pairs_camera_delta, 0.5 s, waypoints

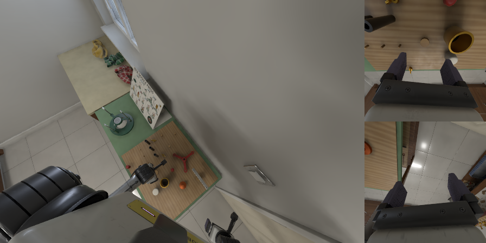R 172 533 600, 0 38 93, 89 42 -17, 94. L -186 323 762, 0 38 93, 43 84 -34, 78. Base. Head 27 68. Camera 959, 0 -38 -93

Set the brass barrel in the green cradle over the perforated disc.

L: position x=+61 y=+70 z=+3 rotation rx=+0.0 ry=-0.4 rz=-0.9 | base forward=+0 left=+0 turn_left=+0.0
